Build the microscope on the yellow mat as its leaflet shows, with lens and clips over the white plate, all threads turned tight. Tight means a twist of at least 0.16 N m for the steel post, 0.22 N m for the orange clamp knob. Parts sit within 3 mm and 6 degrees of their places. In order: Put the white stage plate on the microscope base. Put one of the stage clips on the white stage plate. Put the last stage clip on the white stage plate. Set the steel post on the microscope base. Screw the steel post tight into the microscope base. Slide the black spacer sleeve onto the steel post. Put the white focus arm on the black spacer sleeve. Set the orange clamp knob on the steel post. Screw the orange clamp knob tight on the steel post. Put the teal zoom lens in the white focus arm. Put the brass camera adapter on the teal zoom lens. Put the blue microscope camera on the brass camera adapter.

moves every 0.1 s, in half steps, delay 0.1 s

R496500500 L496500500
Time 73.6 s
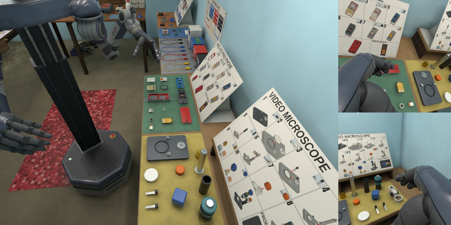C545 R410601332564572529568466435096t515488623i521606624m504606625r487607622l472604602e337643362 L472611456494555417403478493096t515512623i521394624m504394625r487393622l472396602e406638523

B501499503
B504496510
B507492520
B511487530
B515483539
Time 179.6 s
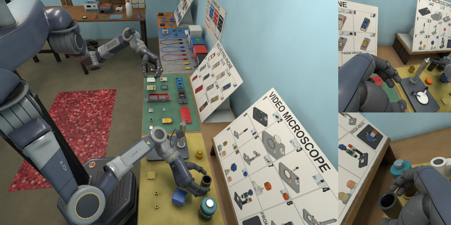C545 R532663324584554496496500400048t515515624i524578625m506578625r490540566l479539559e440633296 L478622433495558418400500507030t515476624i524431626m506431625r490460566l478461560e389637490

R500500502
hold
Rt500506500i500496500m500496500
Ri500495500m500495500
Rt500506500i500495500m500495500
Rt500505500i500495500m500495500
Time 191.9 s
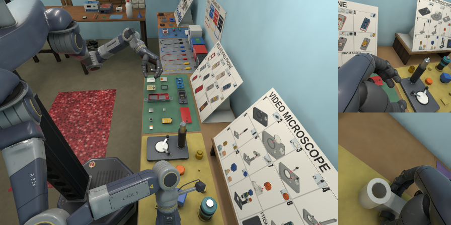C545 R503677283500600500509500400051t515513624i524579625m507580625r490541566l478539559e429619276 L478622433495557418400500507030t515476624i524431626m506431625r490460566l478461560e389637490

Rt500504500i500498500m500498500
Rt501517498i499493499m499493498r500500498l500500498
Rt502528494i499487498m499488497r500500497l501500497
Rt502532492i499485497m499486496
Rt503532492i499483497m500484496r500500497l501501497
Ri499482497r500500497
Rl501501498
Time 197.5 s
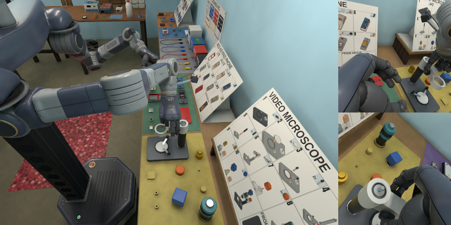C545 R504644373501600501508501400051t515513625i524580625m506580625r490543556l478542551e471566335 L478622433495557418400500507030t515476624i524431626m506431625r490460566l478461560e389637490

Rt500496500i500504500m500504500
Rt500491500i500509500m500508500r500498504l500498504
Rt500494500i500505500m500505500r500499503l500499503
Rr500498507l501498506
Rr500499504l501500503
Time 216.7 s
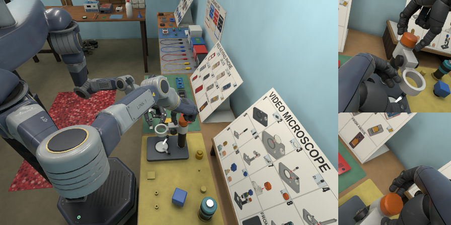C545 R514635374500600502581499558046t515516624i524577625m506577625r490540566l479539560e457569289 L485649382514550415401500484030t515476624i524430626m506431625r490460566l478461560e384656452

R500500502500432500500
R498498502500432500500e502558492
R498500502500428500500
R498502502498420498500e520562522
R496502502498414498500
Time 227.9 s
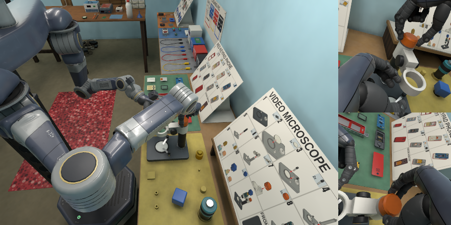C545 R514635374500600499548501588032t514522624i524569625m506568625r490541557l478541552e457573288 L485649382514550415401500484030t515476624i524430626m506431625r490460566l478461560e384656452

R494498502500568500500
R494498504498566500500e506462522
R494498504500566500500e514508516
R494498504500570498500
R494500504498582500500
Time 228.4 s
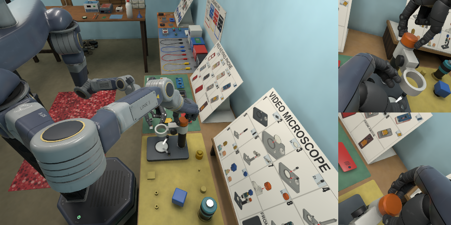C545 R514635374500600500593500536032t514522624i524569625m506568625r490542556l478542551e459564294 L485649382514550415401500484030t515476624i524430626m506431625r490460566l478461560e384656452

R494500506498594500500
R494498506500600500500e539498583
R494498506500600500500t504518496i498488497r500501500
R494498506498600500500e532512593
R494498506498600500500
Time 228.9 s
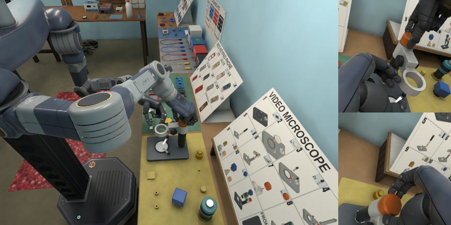C545 R514635373500600501590500456032t514522624i524569625m506568625r490543556l478542551e468563316 L485649382514550415401500484030t515476624i524430626m506431625r490460566l478461560e384656452

R496498506498600500500e521526586
R496498506500598500500
R496498506500586500500e509522570
R496498506500568500500e503508558
R496498506500540500500
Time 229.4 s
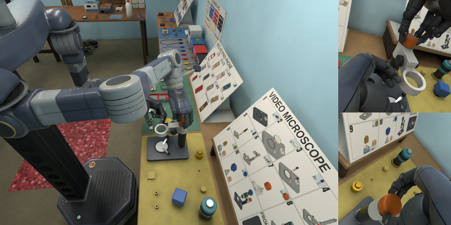C545 R514635373500600500519500402032t515522624i523569625m506568625r490543556l478542551e471568335 L485649382514550415401500484030t515476624i524430626m506431625r490460566l478461560e384657452

hold
R496498506500502500500
hold
Rt503514497i499491498m500493498
Rt501505499i500497499m500498499
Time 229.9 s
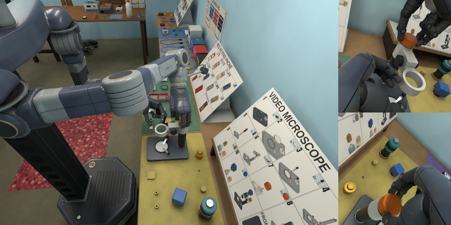C545 R514635373500600500513500401033t515521624i524570625m506569625r490543556l478542551e471568336 L485649382514550415401500484030t515476624i524430626m506431625r490460566l478461560e384656452

Rt500499500i500501500m500501500
Rt500498500i500502500m500502500
Rt500496500i499503500m500503500
Rt500495500i500503500m500503500
Rt500496500i500505500m500507500r500498503l501498503
Rm500507500r500497504l500499503
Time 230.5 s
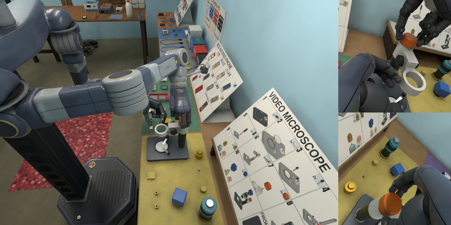C545 R514635374500600500513500401044t515516624i524576626m506576625r490542558l478541552e471568337 L485649383514550415401500484030t515476624i524430626m506431625r490460566l478461560e384656452

Rm500504500r500498507l500499504
Rl500499502
R498500500500496500500m500499500r500500504l501497504
R498500502500472500500l501498503
R498498502500446500500r500500502l501499504e497480464
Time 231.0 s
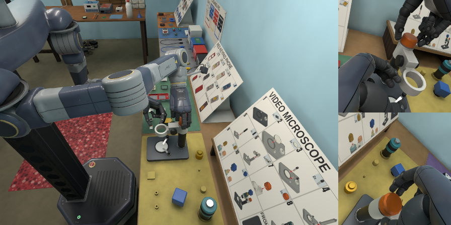C545 R514635374500600500528500404047t515516624i524578626m506578625r490540564l479538558e471567335 L485649383514550415401500484030t515476624i524430626m506431625r490460566l478461560e384656452

R496498500500424500500r500500502l500500502
R496500500500408500500e487470430
R496500502500402500500
R498500502500402500500e477482414
R498500504500402500500
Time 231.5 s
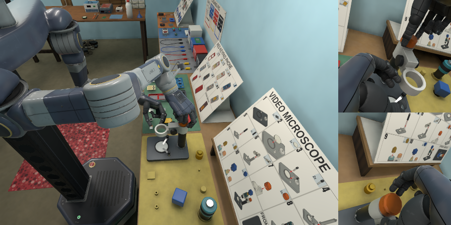C545 R514635374499600499592500460047t515516624i524578626m506578625r490540566l478538559e467559316 L485649382514550415401500484030t515476624i524430626m506431625r490460566l478461560e384656452

R496498502500400500500e468498405
R496498502502402500500
R498500502502406500500e465518415
R500500500502416500500
R500498502502426500500
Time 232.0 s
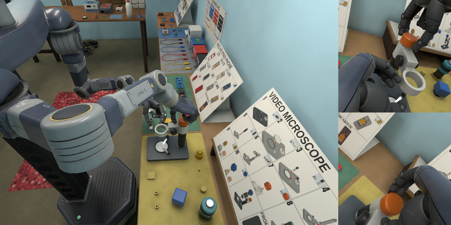C545 R513635374500600499592501539047t515516624i524578626m506578625r490540566l478538559e459561295 L485649382514550415401500484030t515476624i524430626m506431625r490460566l478461560e384656452

R500500502502432500500e487544460
R500500502502432500500
R498500502500432500500
R498500502500430498500
R498500502500422498500
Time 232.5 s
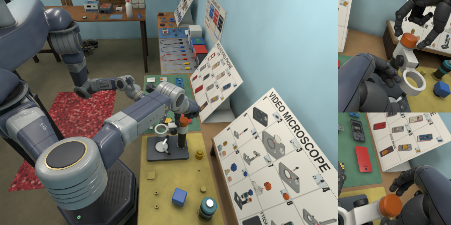C545 R514635374500600500543500590047t515516624i524578626m506578625r490540566l478538559e457576288 L485649382514550415401500484030t515476624i524430626m506431625r490460566l478461560e384656452

R496502502500416500500
R496502502500408500500
R498500502498402500500e543530577
R498500504498400500500
R496500504500400500500e544492609
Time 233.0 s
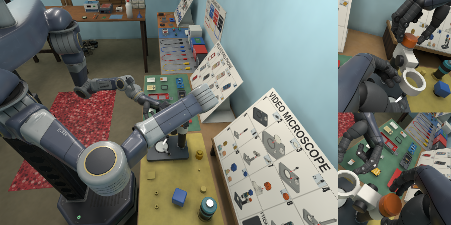C545 R514635374500600500457499590047t515516624i524578626m506578625r490540566l478538559e467588303 L485649383514550415401500484030t515476624i524430626m506431625r490460566l478461560e384656452

R494500502500412500500
R496498502498428498500
R496498500498456498500
R496498500496482498500
hold
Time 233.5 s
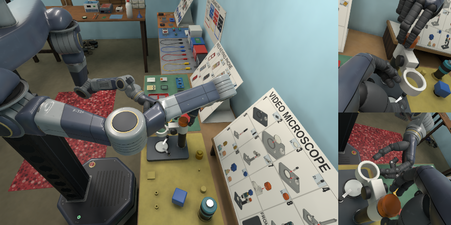C545 R514635374500600501422499562047t515516624i524578626m506578625r490540566l478538559e472586321 L485649383514550415401500484030t515476624i524430626m506431625r490460566l478461560e384656452

Rt500502501i500497500m500497500
Rt500505501i500495500m500495500
Rt500505500i500495500m500495500
Rt500505500i500494500m500495500
Rt500502500i500494500m500495500
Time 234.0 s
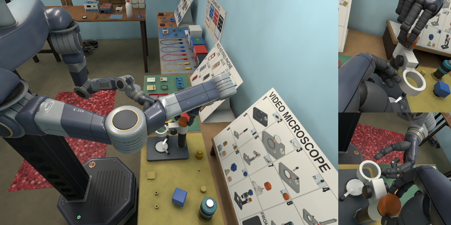C545 R514635374500600500422500562036t515520625i524571626m506572625r490540566l478538559e472585322 L485649383514550415401500484030t515476624i524430626m506431625r490460566l478461560e384656452

Rt499500500i500494500m500495500
Ri500499500m500498500
Rt500509498i500497499m500497499r500500499l501501500
Rt501517496i499494498m500495497r500500497l501501498
Rt502523494i499489497m500491496
R496500502500502500500t502521495r500500497l501500497
R496498502500522500500m500490497r500500497
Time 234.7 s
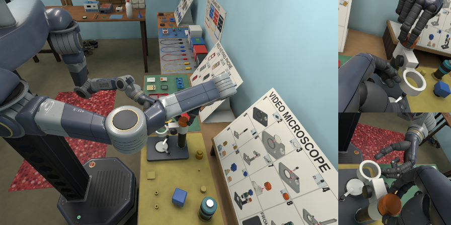C545 R514635374500600500422500562032t515522624i524569625m506570625r490540563l479539557e472585322 L485649382514550415401500484030t515476624i524430626m506431625r490460566l478461560e384656452

R496498502500550500500i498489497l501500498e485510442
R494500500500574498500r500500497l500500498
R496500500500590498500e466508401
R496498502500598500500r500501497l500500498
R496498502500600500500
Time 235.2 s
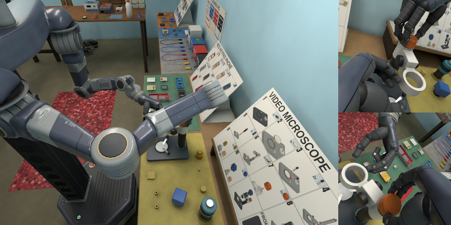C545 R514635374500600499472501596032t514522624i524569625m506569625r490540560l479539554e465587299 L485649382514550415401500484030t515476624i524430626m506431625r490460566l478461560e384656452

R496498502502596500500t505521495r500501497l500501498e463478435
R496498502502590498500e471444455
R496498502500582498500
R494498502500574500500r500501499l500501499e488426496
R494498504500568500500
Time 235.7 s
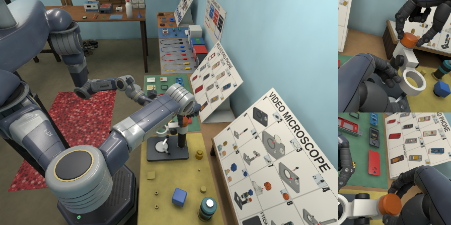C545 R514635374500600500559500581032t514522624i524569625m506569625r490541557l478540552e457572288 L485649383514550415401500484030t515476624i524430626m506431625r490460566l478461560e384657452

R494498504498566498500
R494498504498566500500t505520495r499501499l500501499e510470526
R494498504500568500500e520520520
R494498506498576500500e529530531
R496498506498588500500
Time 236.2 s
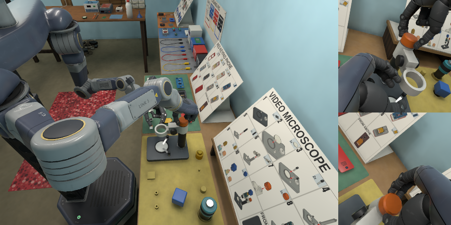C545 R514635373499600501596500528032t515523624i524570625m506570625r490542556l478542551e460565295 L485649382514550415401500484030t515476624i524430626m506431625r490460566l478461560e384656452

R496498506498596500500e539498575
R496498506498600500500
R496498506498600500500e536508595
R496498506498600500500e528504595
R498498506498600500500e522510596
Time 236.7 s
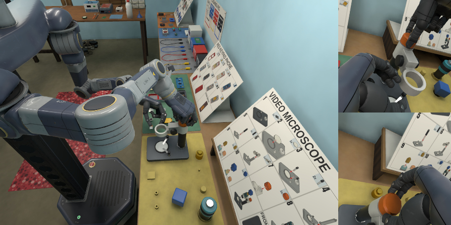C545 R514635373500600501580501440032t515522624i524570625m506569625r490542556l478542551e469565317 L485649382514550415401500484030t515476624i524430626m506431625r490460566l478461560e384656452

R498498506498600500500
R498498506498594502500e513528578
R498498504498580502500e505508570
R496498504498554500500e499496548
R496496504500524500500
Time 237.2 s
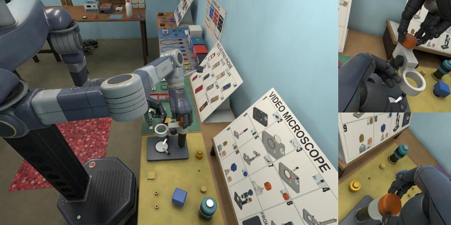C545 R514635374500600500516500401032t516522624i524570625m506569625r490542556l478542551e471567336 L485649383514550415401500484030t515476624i524430626m506431625r490460566l478461560e384656452

R498496504
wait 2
Rt502510498i499494499m500495499
Rt500499500i500499500m500499500
R498498504t500498500i500501500m500501500
Rt500497500i500503500m500503500
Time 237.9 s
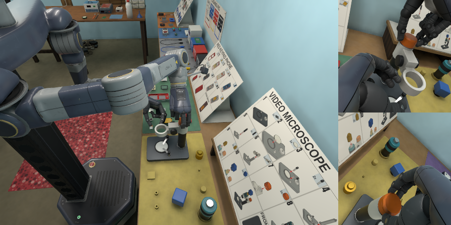C545 R514635374500600500513500401035t515521624i524571626m506571626r490543556l478542551e471567337 L485649382514550415401500484030t515476624i524430626m506431625r490460566l478461560e384656452

Rt500497500i500504500m500504500
Rt500495500i500506500m500506500r500499502l500499501
Rt500497500m500505500r500498506l501497503
Ri499502500r500499505l500499504
Rm500501500r500499503l501499503
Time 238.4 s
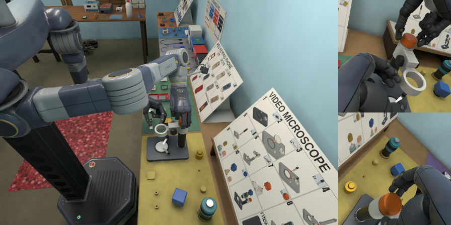C545 R514635374500600500513500401046t515516624i524577626m506578626r490541560l478540553e471567337 L485649383514550415401500484030t515476624i524430626m506431625r490460566l478461560e384656452

Rr500500502l501499506
R498500502500486500500r500500502
R498500502500460500500r500500502
R496498502500434498500r500500502e493472456
R496498502500414498500r500500502
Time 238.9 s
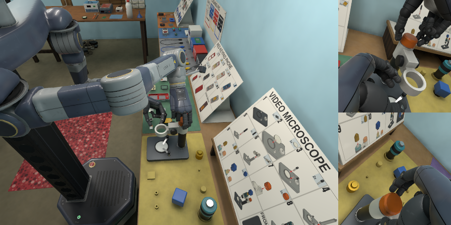C545 R514635374500600500533500406046t515516624i523577626m506578626r490541563l479539559e471564331 L485649383514550415401500484030t515476624i524430626m506431625r490460566l478461560e384656452

R496498500500404500500r500500502
R498500502500400500500r500500502e479476416
R498500502500400500500
R496500502500402500500e472492409
R496500502500402500500
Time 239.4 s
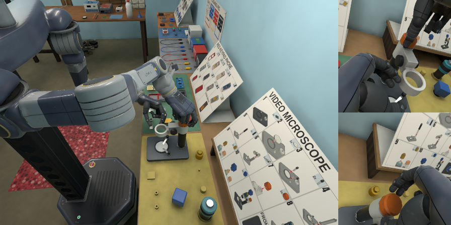C545 R514635374500600500598500479046t515516624i523577626m506578626r490541566l479539559e464557309 L485649382514550415401500484030t515476624i524430626m506431625r490460566l478461560e384656452

R498498502500404500500e466514411
R498500502502412500500
R500498502502422500500e477532442
R500498502502428500500
R500500502502432500500
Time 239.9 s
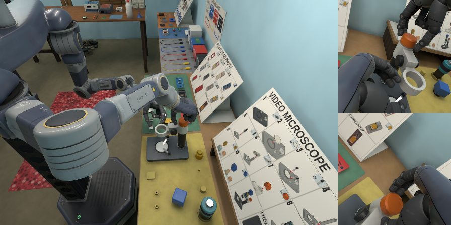C545 R513635374500600499586501551046t515516624i523577626m506578626r490541566l479539559e457563292 L485649382514550415401500484030t515476624i524430626m506431625r490460566l478461560e384656452

R500500502502434500500
R498500502500434500500
R496502502500430500500
R496502502500422500500
R498500502500416498500
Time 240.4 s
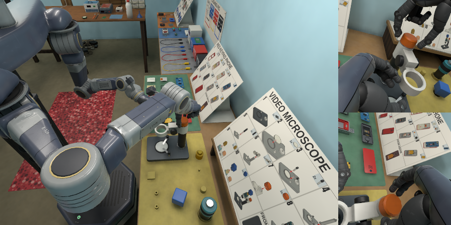C545 R514635374499600500538500592046t515516624i523577626m506578626r490541566l479539559e459582289 L485649382514550415401500484030t515476624i524430626m506431625r490460566l478461560e384656452

R498500502500408498500e537538559
R498500502498402500500
R498498502498400500500
R496500504500402500500e540496611
R496500502500416500500 Le502498486
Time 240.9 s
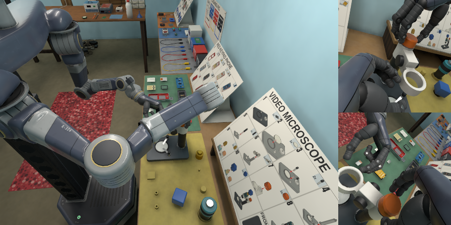C545 R514635374500600501444499583046t515516624i523577626m506578626r490541566l479539559e469587311 L485649383514550415401500484030t515476624i524430626m506431625r490460566l478461560e384656452

R494500502498436498500
R496500500498464498500
R496498500
hold
Rt500505500i500495500m500494500
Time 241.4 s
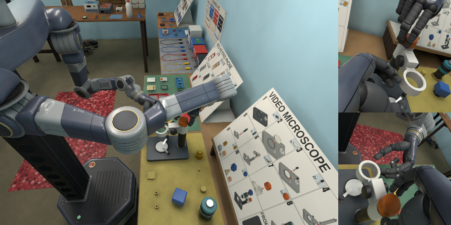C545 R514635374500600501422499562046t515516624i523577626m506578626r490541566l479539559e472586321 L485649382514550415401500484030t515476624i524430626m506431625r490460566l478461560e384656452

hold
Ri500494500m500494500
Rt499499500i500494500m500494500
Ri500494500m500494500
Ri500499500m500494500
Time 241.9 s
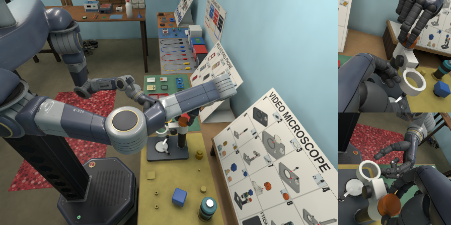C545 R514635374500600500422499562036t515519624i524570626m506570626r490541566l479539559e472586321 L485649383514550415401500484030t515476624i524430626m506431625r490460566l478461560e384656452

Rt500505499i500497499m500498499
Rt501514498i499494498m500496498r500500498l500501498
Rt502520496i499491497m500493496r500500497l501500497
Rt501515497i499492498m500494497
R496498502498506500500i499491498m500493497r500500497l501501497
R496498502498530500500m500493498r500500497l501500497e494500472
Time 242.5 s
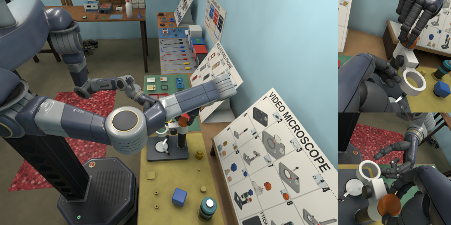C545 R514635374500600500422500563033t515521624i524569625m506568625r490540563l479539557e472586321 L485649383514550415401500484030t515476624i524430626m506431625r490460566l478461560e384656452

R496498500500556498500
R496498500500578498500t502515497r500501497l500500498
R496500500500594500500t503517497i499490498m499491497l500500498e464510403
R498498500500600500500t504519496i499489498m499490497r500501497
R496498500500600498500t504520495l500501498e457486419
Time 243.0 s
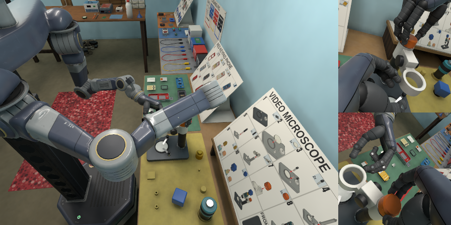C545 R514635374499600499486501599032t514521624i524569626m506568625r490541558l479539553e464587298 L485649382514550415401500484030t515476624i524430626m506431625r490460566l478461560e384656452

R496498502502596498500i498488497r500501498 Le504504484
R496498502502590498500e471440459
R496498502500580500500
R494498502500572500500r500501499l500501499e490426502
R494498502500568500500
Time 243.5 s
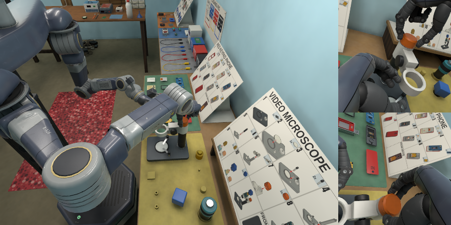C545 R514635374499600500557500582032t514521624i524569626m506568626r490542557l478540551e457570288 L485649382514550415401500484030t515476624i524430626m506431625r490460566l478461560e385656453

R494498504500566500500e504454522
R494498504498566498500e514498520
R494498504498568498500
R494500504498578500500t505519496m500489496
R494498504498588500500
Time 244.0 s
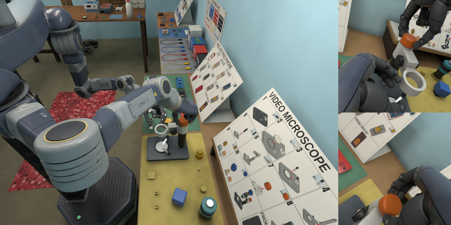C545 R514635374500600500597500524032t515522624i524569626m506569626r490543556l478541551e460563296 L485649382514550415401500484030t515476624i524430626m506431625r490460566l478461560e385656453

R494498506498596500500e537494577
R496498506500598500500
R496498506498600500500e534512593
R496498506498600500500
R496498506498600500500e524528590
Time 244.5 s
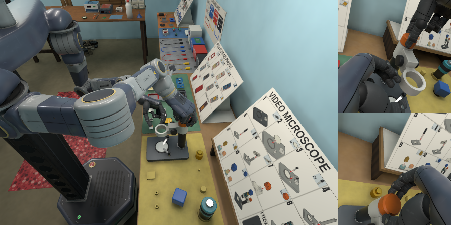C545 R514635373500600500583500444032t516521624i524569626m506568625r490543556l478541551e469564319 L485649382514550415401500484030t515476624i524430626m506431625r490460566l478461560e385656453

R496498506500600500500
R496498506500590500500e511524572
R496498506498576502500e503508566
R496498506498548502500
R496498506500520500500
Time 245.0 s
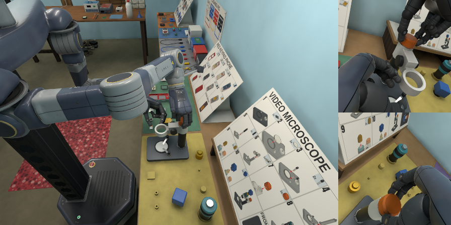C545 R514635373500600500517500401032t516521624i524569626m506568625r490543556l478541551e471568336 L485649382514550415401500484030t515476624i524430626m506431625r490460566l478461560e384656453

hold
hold
Rt502518496i499489497m500491497
R498498506t501508499i499495499m500496499
Rt500499500i500501500m500501500
Rt500498500i500502500m500502500
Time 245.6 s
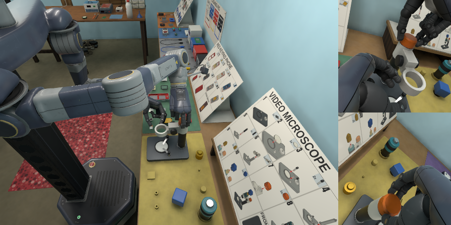C545 R514635374500600500513500401035t516520624i524571626m506570626r490543556l478541551e471568336 L485649382514550415401500484030t515476624i524430626m506431625r490460566l478461560e384656453

Rt500497500i500503500m500503500
Rt500496500i500503500m500503500
Rt500495500i500507499m500507499r500498502l500499503
Rt500498500m500507499r500497504
Ri500503500m500505500r500498506l501498506
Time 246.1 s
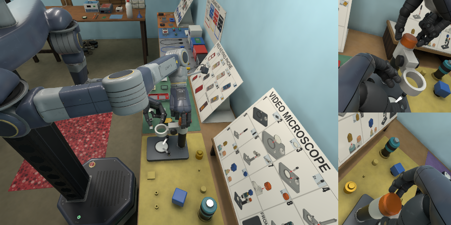C545 R514635374500600500513500401046t516516624i524578625m506577625r490541558l478540553e471568337 L485649383514550415401500484030t515476624i524430626m506431625r490460566l478461560e384656453

Rt499500500m500501500l501499503
R496498502500498500500t499500500r500500503
R496500502500480500500i500499500r500500502l500500502
R498500502500454500500r500500502e497484470
R498500500500428500500r500500502
